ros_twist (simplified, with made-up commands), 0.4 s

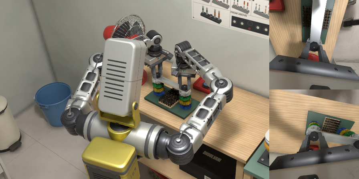R 518 -74 142, 0 0 -100, -12 99 0, 29. L 572 88 141, 0 0 -100, -90 43 0, 29. Base. Camera -787 -562 1247, 68 40 -62, 42 -90 -11

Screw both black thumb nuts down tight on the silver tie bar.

right_twist: {linear: {x: 0.000, y: 0.001, z: 0.000}, angular: {x: 0.00, y: 0.00, z: -0.78}}
right_gripper: {position: 0.000}
left_twist: {linear: {x: 0.001, y: 0.000, z: 0.000}, angular: {x: 0.00, y: 0.00, z: -0.77}}
left_gripper: {position: 0.000}
cmd_vel: {linear: {x: 0.000, y: 0.000}, angular: {z: 0.000}}
